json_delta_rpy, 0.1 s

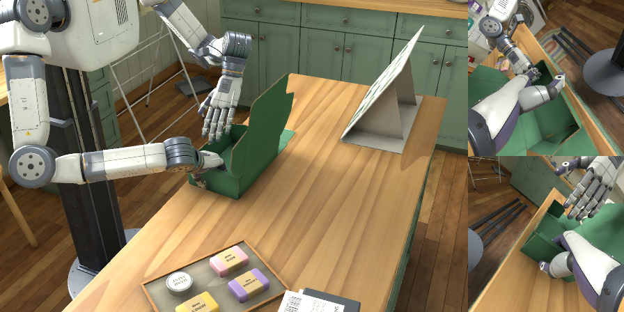R 415 -57 825, 0 16 -99, 2 99 16, 6, tips 15 38 123, 21 59 125, 4 59 124, -13 61 121, -27 60 109. L 390 112 928, 1 21 -98, 2 98 21, 66, tips 82 -66 87, 27 -143 97, 4 -150 106, -16 -141 101, -37 -122 86. Base. Camera 996 -984 1624, -39 74 -55, 89 45 -3

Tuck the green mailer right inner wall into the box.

{"right": {"grip": 0.00}, "left": {"grip": 0.61, "thumb": {"thumb_x": -2.2, "thumb_y": -1.5, "thumb_z": -0.1}, "middle": {"middle_x": -1.3, "middle_y": 0.9, "middle_z": 1.1}, "ring": {"ring_x": -1.5, "ring_y": 1.3, "ring_z": 0.6}, "little": {"little_x": -0.4, "little_y": 1.1, "little_z": 1.1}}}
